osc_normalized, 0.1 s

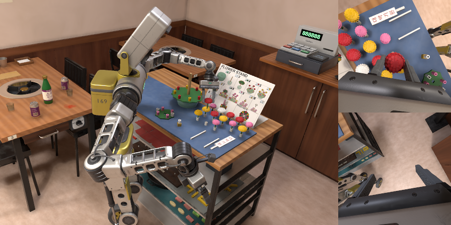R 363 -487 219, 37 21 -91, 49 -87 0, 110. L 475 309 165, 4 -42 -91, -100 -7 -1, 48. Base. Camera 221 -1285 1000, 1 86 -51, 100 3 7

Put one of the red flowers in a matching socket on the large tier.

[0.000, 0.000, 0.000, 0.000, 0.000, 0.000, -1.00, -0.020, 0.135, 0.060, -0.001, -0.001, 0.085, 0.31, 0.000, 0.000, 0.000]
